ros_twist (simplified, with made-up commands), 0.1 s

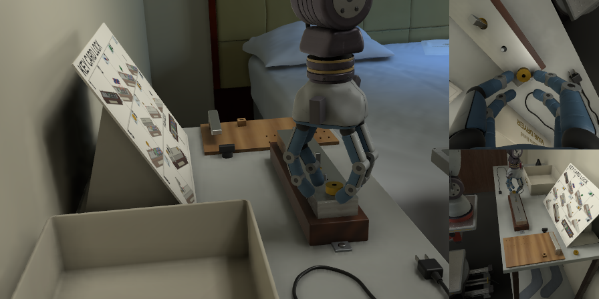R 669 132 886, -1 1 -100, -80 60 1, 31, tips 19 -24 147, 18 23 146, -18 23 146, -18 -23 147. Camera 855 799 1205, -6 -93 -36, -99 9 -5

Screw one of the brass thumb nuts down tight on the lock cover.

twist: {linear: {x: -0.043, y: 0.009, z: -0.008}, angular: {x: 0.06, y: -0.06, z: 2.14}}
gripper: {position: 0.031}
thumb: {thumb_x: 0.000, thumb_y: 0.000, thumb_z: 0.000}
index: {index_x: 0.000, index_y: 0.000, index_z: 0.000}
middle: {middle_x: 0.000, middle_y: 0.000, middle_z: 0.000}
ring: {ring_x: 0.000, ring_y: 0.000, ring_z: 0.000}
